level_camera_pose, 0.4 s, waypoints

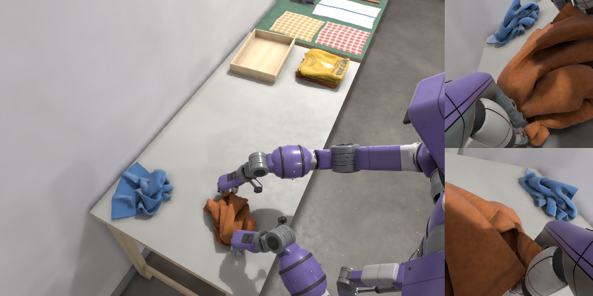R 18 1076 622, 0 100 0, -100 0 2, 0, tips 15 40 124, 22 52 126, 4 50 125, -12 47 122. L 63 1074 416, -5 100 2, 95 5 -31, 0, tips 14 -41 124, 22 -53 127, 5 -45 123, -13 -47 122. Base. Camera 1091, 0 78 63, 100 0 0
R505769406500600500400500502000t500500500i500500500m500500500r500500500 L516769354495600502595505469000t500500500i500500500m500500500r500500500 B500500500

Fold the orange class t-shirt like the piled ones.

R505768406t507545473i496472485m501487493r500501500 L515768353495600502595505469000t507457473i496532483m500509495r500499500
